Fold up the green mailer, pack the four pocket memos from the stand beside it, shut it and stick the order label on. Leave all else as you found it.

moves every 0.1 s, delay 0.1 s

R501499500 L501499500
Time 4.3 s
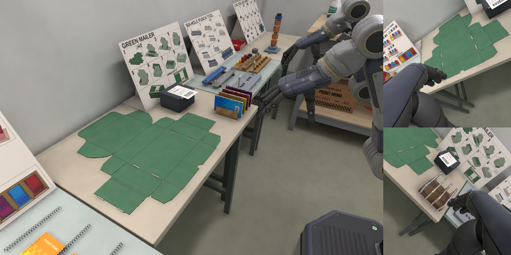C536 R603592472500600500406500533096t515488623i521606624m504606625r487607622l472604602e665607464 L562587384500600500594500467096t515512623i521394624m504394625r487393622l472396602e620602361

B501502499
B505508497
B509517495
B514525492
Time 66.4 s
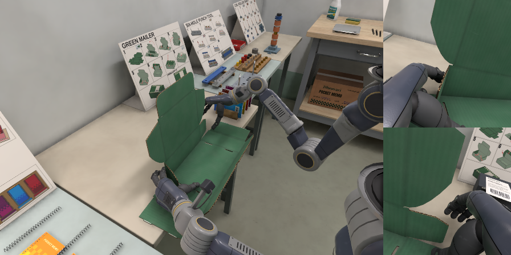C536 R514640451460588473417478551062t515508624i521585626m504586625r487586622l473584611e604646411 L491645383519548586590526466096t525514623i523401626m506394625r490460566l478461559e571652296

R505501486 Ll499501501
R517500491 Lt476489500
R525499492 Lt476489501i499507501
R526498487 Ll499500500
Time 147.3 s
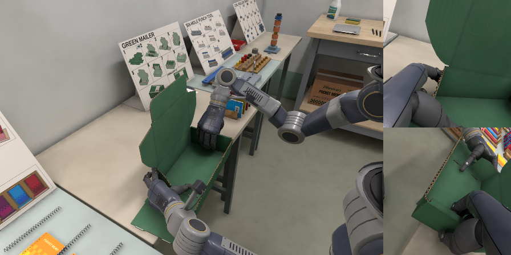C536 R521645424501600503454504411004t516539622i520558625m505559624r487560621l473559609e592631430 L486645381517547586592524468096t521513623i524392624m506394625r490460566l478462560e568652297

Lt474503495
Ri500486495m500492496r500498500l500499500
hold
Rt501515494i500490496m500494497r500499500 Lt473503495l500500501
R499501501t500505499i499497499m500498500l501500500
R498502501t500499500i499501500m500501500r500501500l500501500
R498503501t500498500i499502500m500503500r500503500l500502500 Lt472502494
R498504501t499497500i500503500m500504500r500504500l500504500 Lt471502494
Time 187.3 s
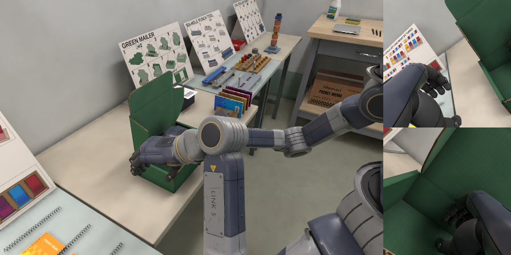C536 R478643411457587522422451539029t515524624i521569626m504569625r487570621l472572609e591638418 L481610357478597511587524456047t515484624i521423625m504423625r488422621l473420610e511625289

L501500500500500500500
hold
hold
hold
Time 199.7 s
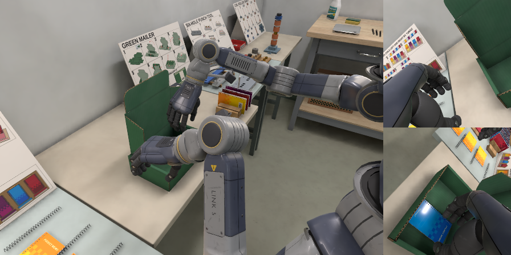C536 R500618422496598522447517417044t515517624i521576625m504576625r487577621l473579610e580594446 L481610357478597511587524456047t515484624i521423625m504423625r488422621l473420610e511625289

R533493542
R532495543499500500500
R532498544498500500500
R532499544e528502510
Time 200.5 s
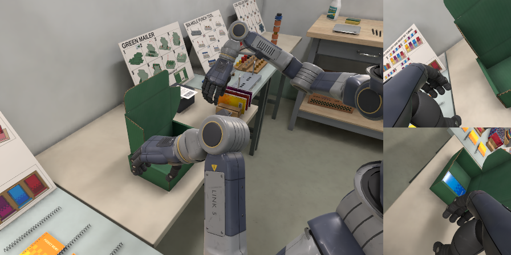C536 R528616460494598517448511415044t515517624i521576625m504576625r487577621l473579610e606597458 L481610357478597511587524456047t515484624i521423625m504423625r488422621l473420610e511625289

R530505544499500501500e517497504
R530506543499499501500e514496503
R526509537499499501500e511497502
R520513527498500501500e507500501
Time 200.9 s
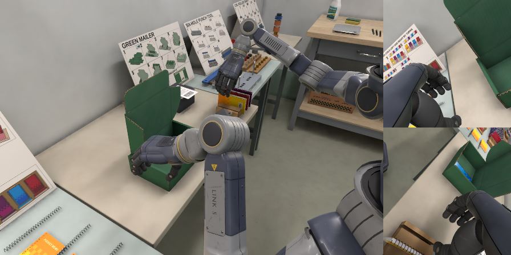C536 R542619479492599515448509415044t515517624i521576625m504576625r487577621l473579610e614596460 L481610357478597511587524456047t515484624i521423625m504423625r488422621l473420610e511625289

R512511516
R505505505
hold
hold
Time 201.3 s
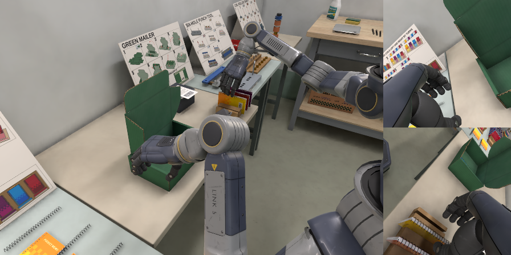C536 R546623485491599513448507415044t515517624i521576625m504576625r487577621l473579610e617596460 L481610357478597511587524456047t515484624i521423625m504423625r488422621l473420610e511625289

R500499499
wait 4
R500498498
hold
R500499498
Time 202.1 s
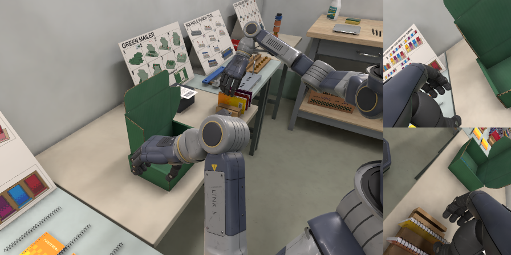C536 R546623485492599513448507415044t515517624i521576625m504576625r487577621l473579610e617596460 L481610357478597511587524456047t515484624i521423625m504423625r488422621l473420610e511625289

hold
hold
R501506500t500504500i500496500m500496500r500496500l500497500
R501512501i500495500m500495500
R502515502t500504500i500495500m500495500r500495500l500497500
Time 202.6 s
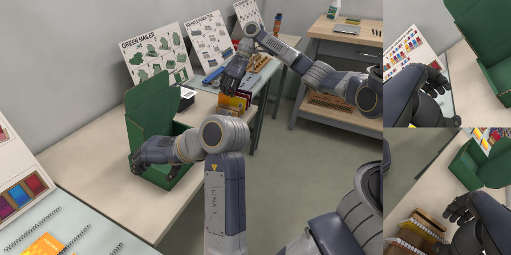C536 R546624484492599513448507415042t515518624i521575625m504576625r487576621l473578610e617597460 L481610357478597511587524456047t515484624i521423625m504423625r488422621l473420610e511625289

R502514502t500504500i500495500m500495500r500496500l500497500
R502514501i500495500m500495500r500496500l500497500
R502514501500501500500t500503500i500495500m500495500r500496500l500496500
R502508501t500504500i500495500m500495500r500496500l500496500
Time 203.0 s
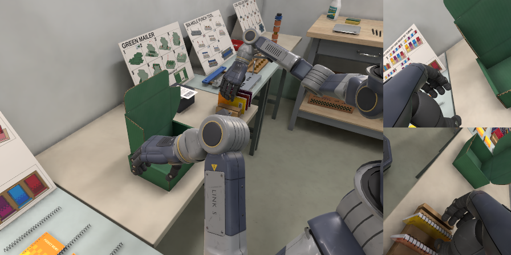C536 R546630486492599513448507415030t515523624i521568625m504569625r487570621l473574610e617600459 L481610357478597511587524456047t515484624i521423625m504423625r488422621l473420610e511625289

Ri500495500m500495500r500496500l500496500
R502500500t500504500i500495500m500495500r500496500l500495500
Rt500504500i500495500m500495500r500496500l500495500
R501499500t500504500i500495500m500495500r500496500l500494500
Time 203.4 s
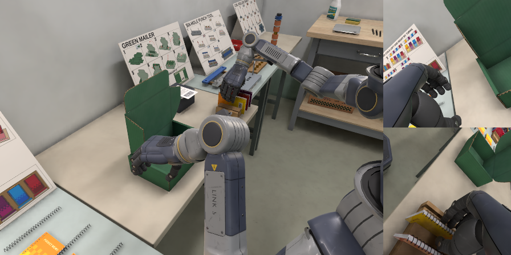C536 R547633486492599513447507415020t515527624i521562625m504562625r487565621l473569610e618601458 L481610357478597511587524456047t515484624i521423625m504423625r488422621l473420610e511625289

Rt499504500i500495500m500495500r500496500l500494500
Rt499504500i500494500m500495500r500496500l500494500
R501497499t500504500i500494500m500494500r500496500l500494500
R501486500t500504500i500494500m500494500r500496500l500494500
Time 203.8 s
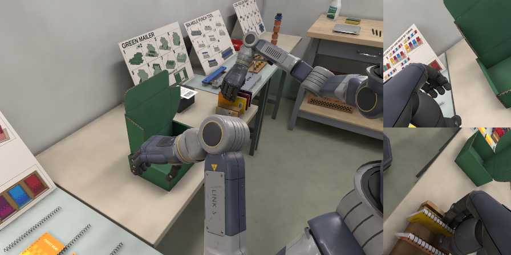C536 R547633486492599513447507415009t515532624i521556626m504556626r487560621l473561610e618601458 L481610357478597511587524456047t515484624i521423625m504423625r488422621l473420610e511625289

R500474499t500504500r500496500l500494500
R497469493504500498500t500502500m500498499r500493500l500492499e496483505
R492469486507500496500t501510497i499494498m501497498r500490500e495483504
R483472476509500495500t502516494i499491496m501496497l500496500e489483503
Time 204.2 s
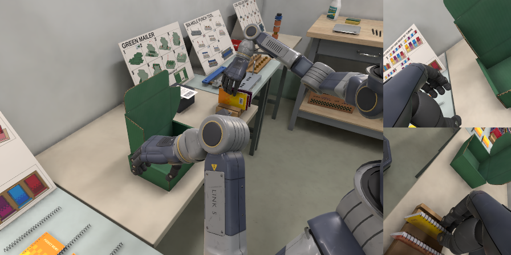C536 R546624486493599515448509415004t515534625i522552626m504553626r487555621l472553610e617597460 L481610357478597511587524456047t515484624i521423625m504423625r488422621l473420610e511625289

R476476467509500494500t502518493i499490496r501498499
R471481462509501495500t501519493i499488495m500496498r501497499
R468485459508501495500t500517494
R467489457507500496500i498487495r501497499
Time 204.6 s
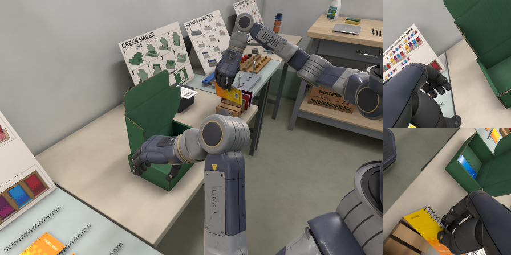C536 R537614474501596528448525418001t516536624i522553626m504551625r487550622l472549610e610590460 L481610357478597511587524456047t515484624i521423625m504423625r488422621l473420610e511625289

R467493456506500497500r501497498e468490492
R467496456506500497500e466487490
R467497456505500497500
R466499457505500498500
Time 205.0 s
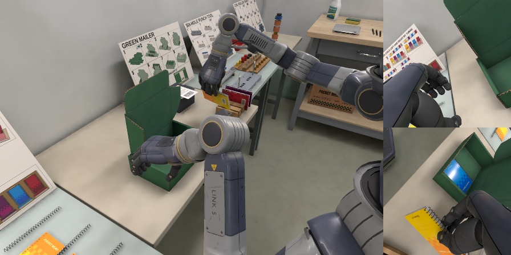C536 R522610456507592538450536421001t516536624i521552626m504550625r487549622l472549610e596586457 L481610357478597511587524456047t515484624i521423625m504423625r488422621l473420610e511625289

R467500457505500498500m500497499r500499499
R467501457504500498500
R467501458504500498500e461488472
R469502459505500498500e464487470
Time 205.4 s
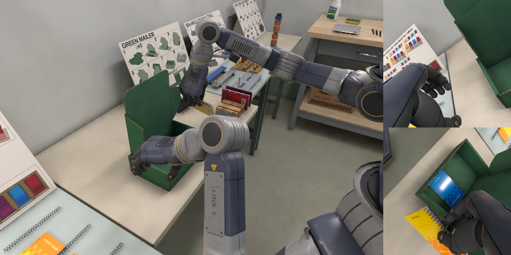C536 R506610437511589544452544424001t516536624i521552626m504551625r487550621l472549610e579582448 L481610357478597511587524456047t515484624i521423625m504423625r488422621l473420610e511625289

R472504461505500498500e466488468
R477510466507500496500
R481516471510500495500
R486527475511500494500
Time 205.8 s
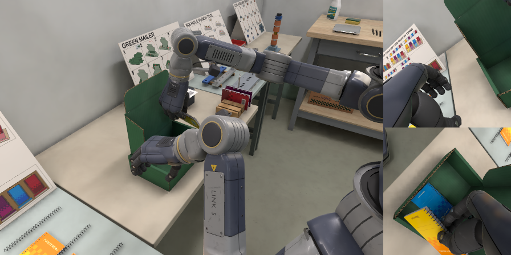C536 R493613421516584552454553428001t516536624i521552626m504551625r487550621l472549610e564577434 L481610357478597511587524456047t515484624i521423625m504423625r488422621l473420610e511625289

R490536481511500494500
R494542488511500494500
R497541493510499495500
R498531496508499496500
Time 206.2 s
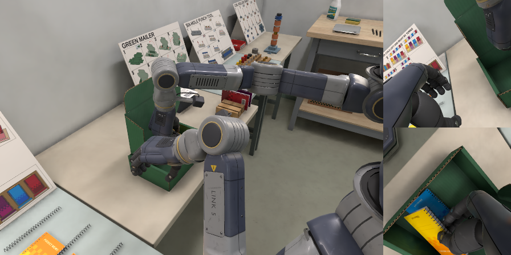C536 R488627413525572565460568439001t516536624i521552626m504551625r487550621l472549610e555581420 L481610357478597511587524456047t515484624i521423625m504423625r488422621l473420610e511625289

R499519497507500496500
R501509498
R502502499
hold
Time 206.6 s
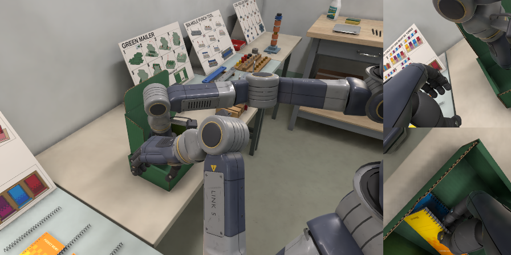C536 R487637412529564572465577446001t515536624i521552626m504551625r487551622l472549610e552584412 L481610357478597511587524456047t515484624i521423625m504423625r488422621l473420610e511625289

hold
hold
hold
R502500501
hold
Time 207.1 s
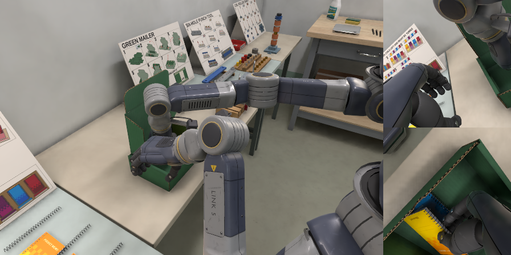C536 R487637412528564571465576446001t515536624i521552626m504551625r487551622l472549610e552584412 L481610357478597511587524456047t515484624i521423625m504423625r488422621l473420610e511625289

hold
hold
R501502499496500503500t500509498i500494498m500499500r501498499
R500504498491500506500t501500500i500499500m500499500r500499500
R500505497488500507500t500499500i500502500m500501500r500501500l500502500e509505521
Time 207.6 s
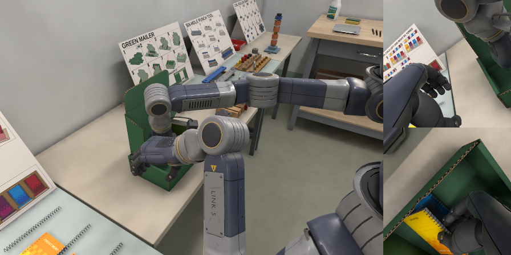C536 R487638412527566570464575444001t515535624i521552626m504551626r487552622l472549610e553585414 L481610357478597511587524456047t515484624i521423625m504423625r488422621l473420610e511625289

R499505496487500508500t500498499i500506501m500503499r500502500l500503500
R498504495487500508500t500498499i500505500m500505499r500504500l500505500
R498504495487500508500t500494500i500512500m500510500r499511499l500512500
R499504496487500508500t500484500i499515499m500523501r500517499l499521500
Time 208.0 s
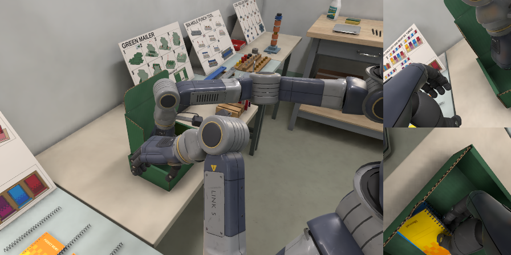C536 R486641409519580556456558432009t515532624i521556627m504555625r487555623l473552609e557588423 L481610357478597511587524456047t515484624i521423625m504423625r488422621l473420610e511625289

R499503497487500508500t500482500i500517499m501517499r501516499l500522500
R500502497488500508500t500489500i500512499m500513499l500514500
R500502497488500508500t500498500m500504499r501507500l500508499
R500502497487500507500t500502500
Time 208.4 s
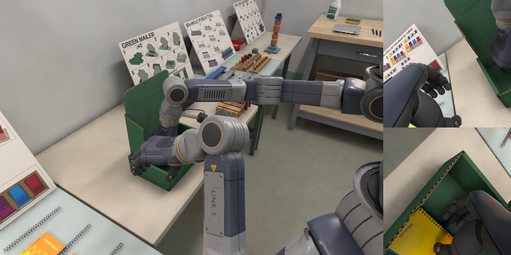C536 R484643407508591540450539422044t515515624i521574625m504575625r487573621l472576610e563594430 L481610357478597511587524456047t515484624i521423625m504423625r488422621l473420610e511625289

R501499498488500507500
R504480500492500505500
R508462502e505486511
R512457505498500501500e504482512
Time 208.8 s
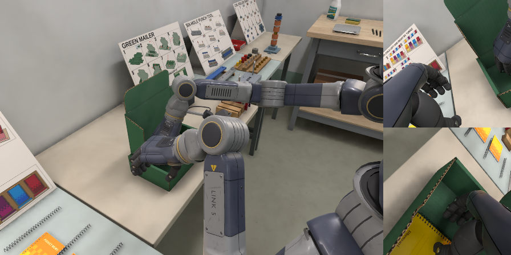C536 R484640406499597525447521418045t515517624i521576625m504577625r488577622l472579609e569599434 L481610357478597511587524456047t515484624i521423625m504423625r488422621l473420610e511625289

R516463510e507486513
R519469516499500500500
R521473522499500501500
R525478529498500501500
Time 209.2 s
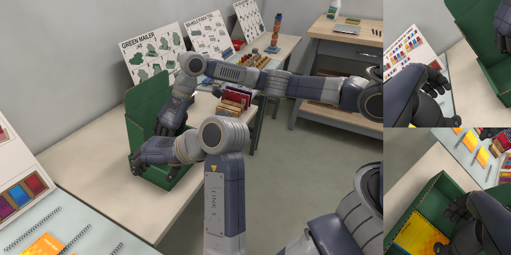C536 R490624410497597523447518417045t515517624i521576625m504577625r488577622l472579609e572593441 L481610357478597511587524456047t515484624i521423625m504423625r488422621l473420610e511625289

R529483535
R532488539499500500500e528501520
R533491541499500500500e530501519
R532494543498500500500e530503516
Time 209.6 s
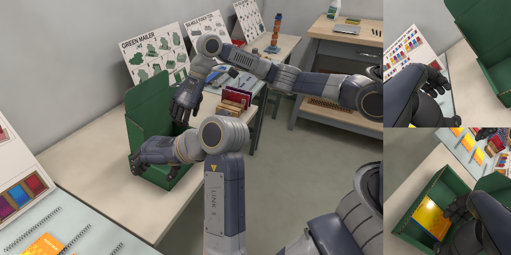C536 R502616424496598521447515417045t515517624i521576625m504577625r488577622l472579609e584593449 L481610357478597511587524456047t515484624i521423625m504423625r488422621l473420610e511625289

R531497543e530503514
R531499543499500500500
R531500543
R531501543499500500500
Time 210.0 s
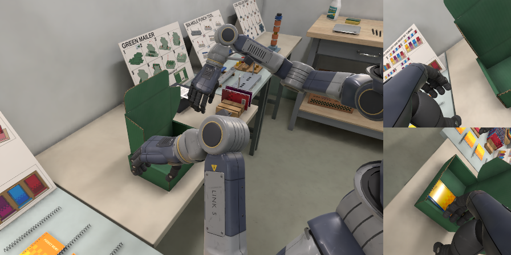C536 R516614443495598519447513416045t515517624i521576625m504577625r488577622l472579609e597595456 L481610357478597511587524456047t515484624i521423625m504423625r488422621l473420610e511625289

R531502543
R531502543499500501500e523498507
R531503543e521496506
R530504543499500500500e517496504
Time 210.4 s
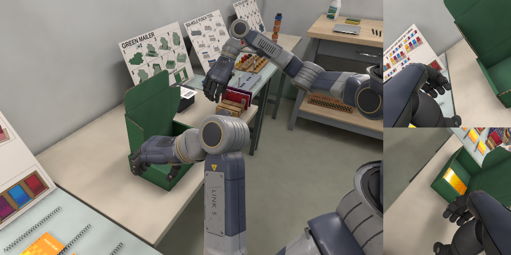C536 R530615462494598517447511416045t515517624i521576625m504577625r488577622l472579609e608596459 L481610357478597511587524456047t515484624i521423625m504423625r488422621l473420610e511625289

R530505543e514495503
R529507543499500501500e512494503
R528509541e509493503
R523512532499500501500
